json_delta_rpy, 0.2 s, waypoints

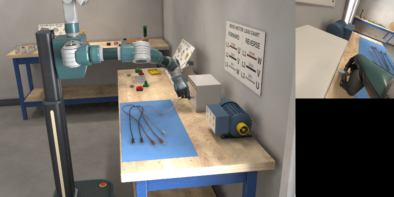R 671 -81 884, 33 -2 -94, -4 -100 1, 1, tips 18 35 106, 19 57 108, 6 45 63, -10 43 56, -22 41 51. Base. Camera 300 -1788 1502, 8 94 -33, 99 -9 -4

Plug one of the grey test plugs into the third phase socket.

{"arm": {"position": {"x": 13.2, "y": 2.2, "z": 0.3}, "rotation": {"roll": 0.0, "pitch": 0.1, "yaw": 0.1}, "grip": 0.00, "thumb": {"thumb_x": 3.2, "thumb_y": 18.2, "thumb_z": -10.8}, "index": {"index_x": 3.7, "index_y": -17.8, "index_z": -12.1}, "middle": {"middle_x": 0.0, "middle_y": -0.4, "middle_z": 0.3}, "ring": {"ring_x": -0.2, "ring_y": -0.3, "ring_z": 0.0}, "little": {"little_x": 0.4, "little_y": 0.0, "little_z": 0.0}}, "base": {"forward": -0.3, "left": -0.2, "turn_left": 0.0}}
